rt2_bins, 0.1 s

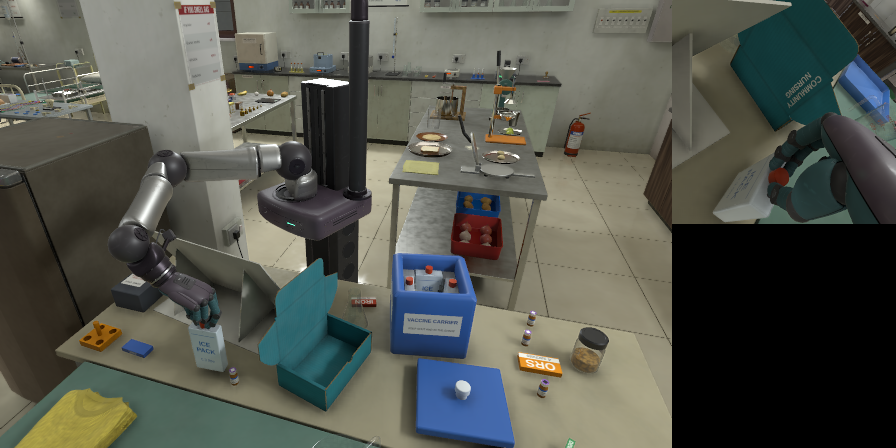R 515 179 164, 0 -1 -100, -60 80 0, 11, tips 15 34 124, 24 59 125, 7 61 126, -10 40 62, -21 40 56. Base. Camera 828 894 793, -64 -60 -47, -68 73 -1

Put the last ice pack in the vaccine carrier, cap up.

0 126 129 146 128 128 128 255 128 130 127 128 127 128 128 127 127 128 128 127 128 128 128 128 128 128
